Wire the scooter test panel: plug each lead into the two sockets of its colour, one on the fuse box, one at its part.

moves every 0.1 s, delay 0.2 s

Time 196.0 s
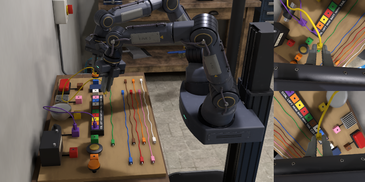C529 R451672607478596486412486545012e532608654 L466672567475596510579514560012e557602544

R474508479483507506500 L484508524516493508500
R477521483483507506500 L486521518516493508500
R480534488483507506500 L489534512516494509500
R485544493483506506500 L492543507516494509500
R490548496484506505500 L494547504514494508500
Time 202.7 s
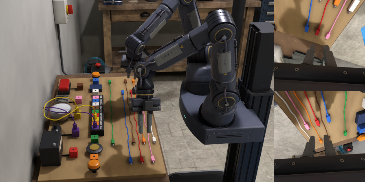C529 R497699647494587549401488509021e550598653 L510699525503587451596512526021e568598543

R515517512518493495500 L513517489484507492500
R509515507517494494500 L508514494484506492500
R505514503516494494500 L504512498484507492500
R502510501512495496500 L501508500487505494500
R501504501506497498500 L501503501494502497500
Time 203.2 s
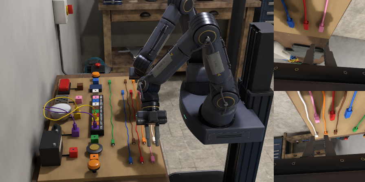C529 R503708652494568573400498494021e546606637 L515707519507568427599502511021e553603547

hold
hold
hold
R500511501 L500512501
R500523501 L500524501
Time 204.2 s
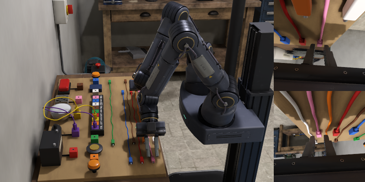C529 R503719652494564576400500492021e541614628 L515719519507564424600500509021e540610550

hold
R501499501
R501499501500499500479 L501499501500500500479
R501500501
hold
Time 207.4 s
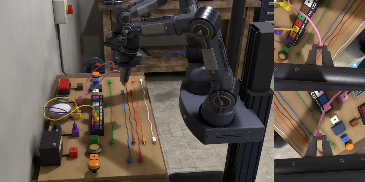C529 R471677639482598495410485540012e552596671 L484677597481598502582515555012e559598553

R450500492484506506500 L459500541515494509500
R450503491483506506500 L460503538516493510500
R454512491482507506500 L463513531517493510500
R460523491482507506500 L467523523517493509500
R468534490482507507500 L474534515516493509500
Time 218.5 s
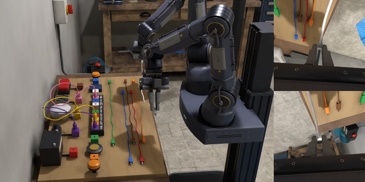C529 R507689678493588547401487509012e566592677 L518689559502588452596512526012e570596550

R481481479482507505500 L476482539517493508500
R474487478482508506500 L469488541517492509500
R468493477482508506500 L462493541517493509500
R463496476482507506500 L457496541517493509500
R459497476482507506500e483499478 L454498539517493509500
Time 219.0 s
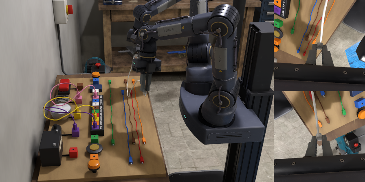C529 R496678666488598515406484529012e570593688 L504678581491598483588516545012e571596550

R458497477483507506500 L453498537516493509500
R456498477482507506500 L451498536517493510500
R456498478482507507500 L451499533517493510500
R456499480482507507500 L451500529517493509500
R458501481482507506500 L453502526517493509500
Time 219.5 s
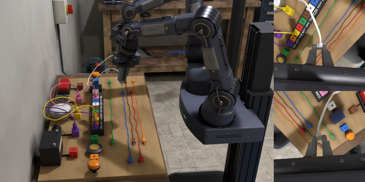C529 R473677654478596486412487546012e558594678 L478677600476596510579513560012e557599555

R462510484482507506500 L458511520517492509500
R466521486481507506500 L464521515517492510500
R473533489481507506500 L471533509516493510500
R480541493483507506500 L478542505516493509500
R489544497488505505500e471517513 L488546501512495506500
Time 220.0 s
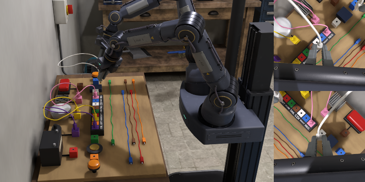C529 R453685646465584459420496560012e543600678 L457685611458584534568505573012e545605556

R496542498493503503500 L496543499506497504500
R501536498 L500537499502499502500
R502528500 L501528499
R502514500 L502515500
R502504500 L502505500500500500500
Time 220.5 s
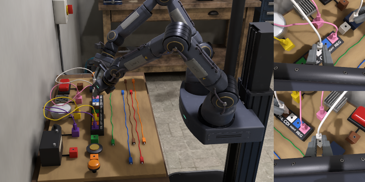C529 R449704645458577451423500564012e533606683 L453704611451577541564500577012e536612553

hold
L501499499
hold
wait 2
R501504499 L501503500
R500508498 L501507499
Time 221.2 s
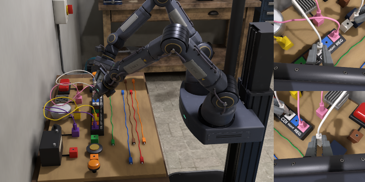C529 R449707645459577451423500564012e530608684 L453707611451577541564500577012e534614553

R500509499 L501508499
R501507499 L501507499
R502508500 L501509500
R501512500 L501513500
R501516500 L501516500
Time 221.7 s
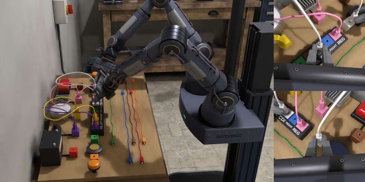C529 R449711645458577451423499564012e528610685 L453710611451577541564500577012e532615553

R501518499 L501520500
R501518499 L500519500
R501517499
R501508499 L501508500
R501500499 L501500500
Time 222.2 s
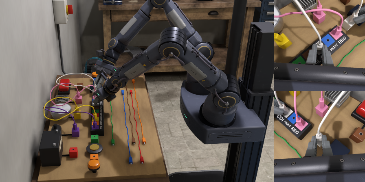C529 R449712645456575450424499564012e526612688 L453712611449575542564501577012e530617552

R501498499 L501498500
L501497500
R501498499500500500500
hold
R501498499499500500510 L501498500500500500510
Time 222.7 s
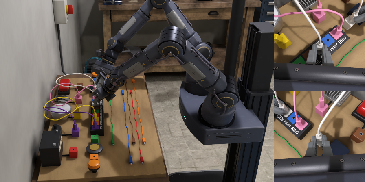C529 R449712645459577451423500564012e527611685 L453712611451577541564500577012e532616553

R501498499500500500506 L501498500500500500506
hold
hold
R502498501 L502497499
R504487505 L505487497
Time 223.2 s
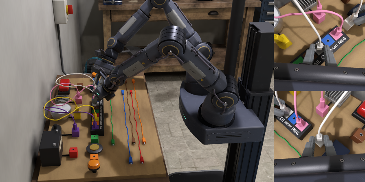C529 R449711644459577451423500564018e527610685 L453711611451577541564500577021e532616554

R507475507502499500500 L508475494498501499500
R507469506508496498500 L509469493493503497500
R506470503513494495500e516485467 L507470493487506494500
R506471505517494494500 L507472490484507492500
R509473508518493495503 L510474484484507491503
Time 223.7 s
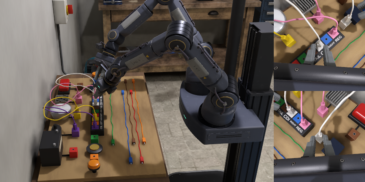C529 R452702647462581455421497561018e533605682 L455701609455581537566503575018e537611553

R512480512518493495500 L515480479484507491500
R515487515518493494500 L519487475483507491500
R517494517518494494500 L522494470483507492500
R519498518518493495500 L524498467484507492500
R521500519517493495500 L525500464484507491500
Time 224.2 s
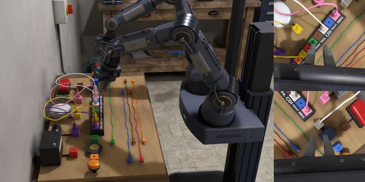C529 R457691652475595480413488548021e541600669 L462691598472595515577513563020e543606557

R522500520517493494500 L526500463484507491500
R522500521518493494500 L527500461484507492500
R522500521518493494500 L528500461484507492500
R523501522517494495500 L528502461483507491500
R523504522517494495500e507500483 L527504462483506491500
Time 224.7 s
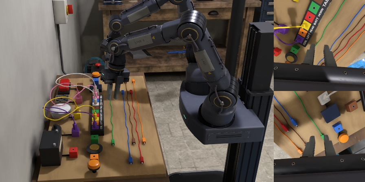C529 R469691664487598512406484530021e547598662 L477691577488598487587516546021e550602556

R522508521518493494500 L527508463483507492500
R520512519518493494500 L525511464484507492500
R519515518517493494500 L523515468484507491500
R518517517517493494500 L521517471483507491500
R515518514517493495500 L518518476483507492500
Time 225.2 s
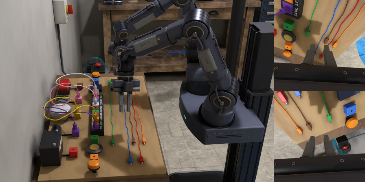C529 R479695674492592538402486516021e549598655 L489695559499592462594514532021e552601556

R513518512518493495500 L516518479484507492500
R509517508518493495500 L512517485484507492500
R507516505518493494500 L508516490484507492500
R504514503517494494500 L504514496484507492500
R502511501515494495500 L502511499485506492500
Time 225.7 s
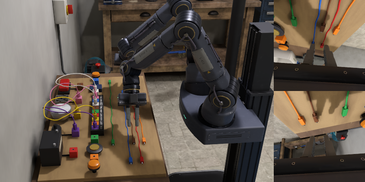C529 R485705680494576564400493499021e546605639 L497705548505577436599507516021e545604561

R500507500509496498500 L501506501491504495500
L501501500497501499500
R502499500500500500500
hold
R501502500e499504496 L501502501500500500500
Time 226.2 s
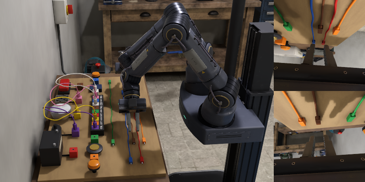C529 R485709680493564576400499492021e543614626 L497709547506564424600500508021e536609570

R500512500 L500512500
R500522500 L500522500
R500524501 L500525500
R501519500 L501520500
R501512500 L501513500
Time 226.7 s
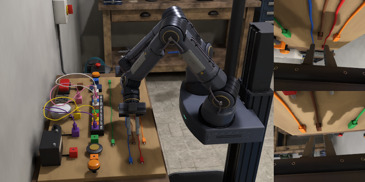C529 R485716680494564576400500492021e539619623 L497716547506564424600500508021e532613572

R501506500 L501506500
R501503500 L501502501
hold
hold
R501499501500499500479 L501500500500500500479
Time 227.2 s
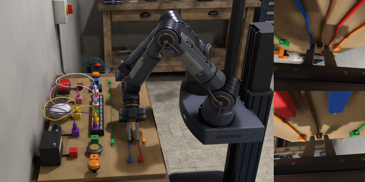C529 R485720680494565576400500492021e537622621 L497720547506564424600500508021e529615572

hold
R501499500500500500500
hold
hold
R501500501
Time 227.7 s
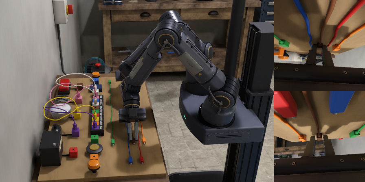C529 R485720680493564576400500491013e537622621 L497720547506564424600500508012e529616572

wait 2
R501486500498501501500 L501485502502499501500
R501471499495502502500 L501470503505498503500
R503458499490504504500 L502458504510496505500
R503455499486506505500 L503455504513494507500
R503454499484507505500e527462547 L502454508515493508500
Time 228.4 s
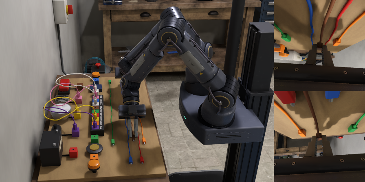C529 R485712680493568573400498493012e543612629 L497712548506568427599502510012e538608567

R502455499483507505500e528468547 L501455513515493508500
R502459498483507505500 L500458517515493508500
R502462497483507505500 L499462522516493508500
R499467496483506505500 L497467526516493508500
R494472495484506505500 L494472529516493508500
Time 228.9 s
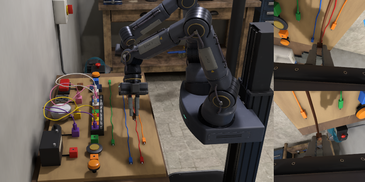C529 R486691679494585553401489506012e555598650 L497691553503584447597511523012e555599557

R487479493484507505500 L489479531515493508500
R480484491483507506500 L484484533516493508500
R474490491483507506500 L480490534516493508500
R469493491483507506500 L476494534516493508500
R465496491483507505500 L473497534516493508500
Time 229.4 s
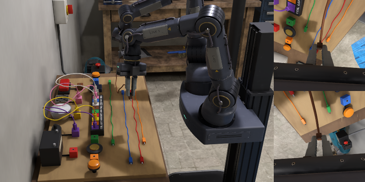C529 R479677675489597523404484524012e558594668 L491677570494597476590516540012e563597554

R461497490483506506500e473509500 L472497534516493509500
R458498489483506506500 L470498533516494509500
R457498489483507506500 L469498531516494509500
R458498490483507506500 L469498528516493508500
R459499490483507506500 L470498527516493509500
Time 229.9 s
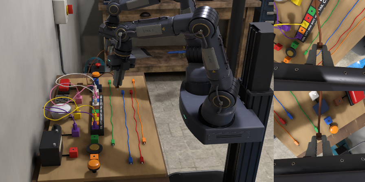C529 R459676670481598494410485540012e544599669 L476676588481598502582515556012e556599555

R460501490483507506500 L471501524516493509500
R463506490483506506500 L474506519515493509500
R467516491483506506500 L477516515515493509500
R472527492483507506500e476518510 L481527511516494509500
R478537493483507506500e478518512 L485537507516494508500
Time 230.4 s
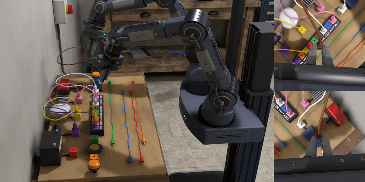C529 R437678665470590468417491555012e530607674 L460678600464590525572509569012e550603555

R484543494484507505500 L489542503515494508500
R492543497489505504500 L495543501510496505500
R498541498 L499540500504498503500
R502533499 L501532500501500501500
R502525499 L502525500
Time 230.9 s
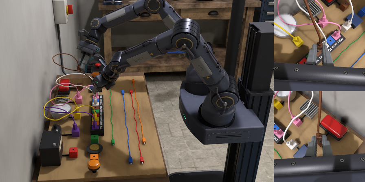C529 R428696662459577451423500564012e522614680 L454696603451577541564500577012e542609549

R502513500 L502513499
R502504500 L502504500
L501499500
hold
hold
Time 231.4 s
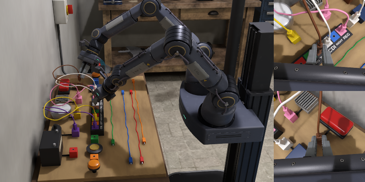C529 R428707662458576451424500564012e518618682 L454707603451577541564500577012e536613548

hold
hold
hold
hold
hold
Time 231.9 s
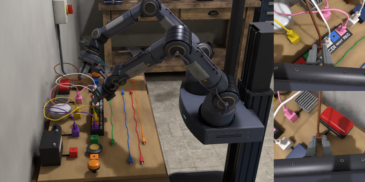C529 R428707662458576451423500564012e518618682 L453707603451577541564500577012e536613548

hold
hold
hold
hold
hold
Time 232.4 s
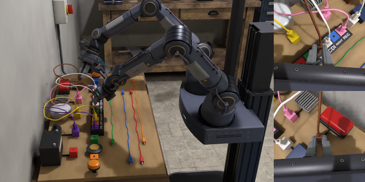C529 R428707662458576451423500564012e518618682 L453707603451577541564500577012e536613548

R500503499 L501503499
R500507498 L501507499
R500509499 L501509499
R501508500 L501508500
R501509500 L501509500
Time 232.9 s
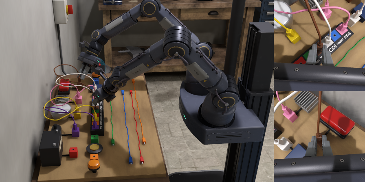C529 R428709662458577451423500564012e517620682 L453709603451577541564500577012e535615548

R501512500 L501512500
R501517500e492509498 L501517500
R500520500 L501520500
R500521500 L500520500
R501516500 L501516500
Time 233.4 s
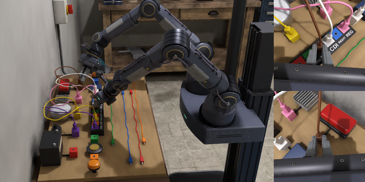C529 R428712662457575450423499564012e515622683 L454712603449575542564501577012e533617547

R501508500 L501508500
R501499500 L501500500
R501497500 L501498500
hold
L501498500
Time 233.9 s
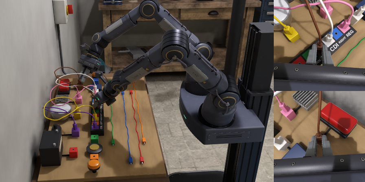C529 R428712662458576450423500564012e515621682 L453712603450576542564500577012e533617547

hold
hold
hold
hold
hold
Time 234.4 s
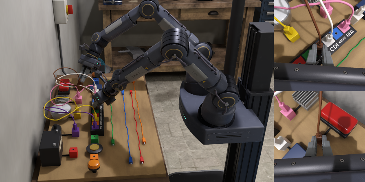C529 R428712662459577451423500564012e516621682 L453712603451577541564500577012e534616548

hold
hold
hold
R501497500500500500510 L501498500500500500510
R501497500500500500506 L501498500500500500506
hold
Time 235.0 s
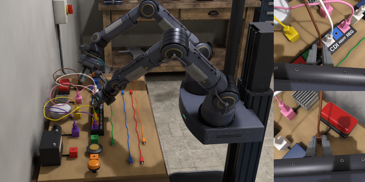C529 R428712662459577451423500564012e516621681 L453712603451577541564500577012e534616548

hold
hold
hold
R502496501 L503496498
R505484504 L506483495
